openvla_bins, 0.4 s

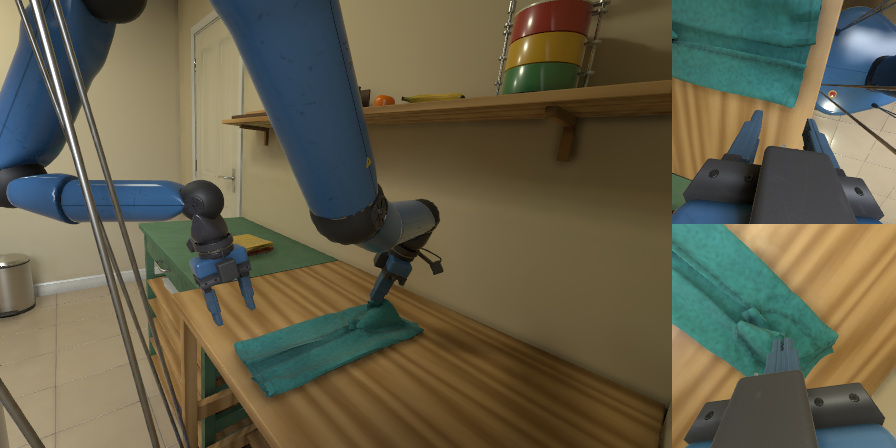R 100 172 757, -38 85 38, 3 -39 92, 2. L -202 170 621, 17 95 28, -77 30 -56, 56. Base. Camera 397, 8 -98 -21

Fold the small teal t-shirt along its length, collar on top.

144 113 109 118 85 109 15 128 128 128 128 128 128 152 128 128 128
